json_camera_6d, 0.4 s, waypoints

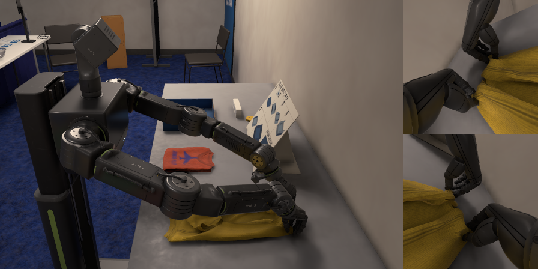R 287 304 1138, 0 89 46, 83 -25 49, 0, tips 12 29 105, 18 43 106, 3 40 106, -10 38 102, -23 40 92. L 285 258 1224, 0 89 46, -86 -24 45, 0, tips 13 -30 105, 18 -43 106, 2 -42 105, -11 -38 103, -23 -40 92. Base. Camera 808, 1 -89 -46
{"right": {"position": [0.287, 0.304, 1.138], "rotation": [-0.556, -0.381, 0.739, 0.831, -0.253, 0.495], "gripper": 0.000, "thumb": [0.012, 0.029, 0.105], "index": [0.018, 0.043, 0.106], "middle": [0.003, 0.040, 0.106], "ring": [-0.010, 0.038, 0.102], "little": [-0.023, 0.040, 0.092]}, "left": {"position": [0.285, 0.258, 1.224], "rotation": [-0.506, 0.400, -0.764, -0.862, -0.237, 0.447], "gripper": 0.000, "thumb": [0.013, -0.030, 0.105], "index": [0.018, -0.043, 0.106], "middle": [0.002, -0.042, 0.105], "ring": [-0.011, -0.038, 0.103], "little": [-0.023, -0.040, 0.092]}, "base": [0.000, 0.000, 0.000]}

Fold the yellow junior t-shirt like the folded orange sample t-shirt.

{"right": {"position": [0.280, 0.295, 1.131], "rotation": [-0.549, -0.385, 0.742, 0.836, -0.249, 0.489], "gripper": 0.000, "thumb": [0.018, 0.069, 0.081], "index": [0.015, 0.021, 0.094], "middle": [0.005, 0.027, 0.098], "ring": [-0.010, 0.038, 0.102], "little": [-0.023, 0.041, 0.092]}, "left": {"position": [0.278, 0.246, 1.220], "rotation": [-0.502, 0.400, -0.767, -0.865, -0.238, 0.442], "gripper": 0.000, "thumb": [0.018, -0.068, 0.082], "index": [0.014, -0.018, 0.092], "middle": [0.004, -0.029, 0.099], "ring": [-0.011, -0.038, 0.102], "little": [-0.023, -0.040, 0.092]}, "base": [0.000, 0.000, 0.000]}
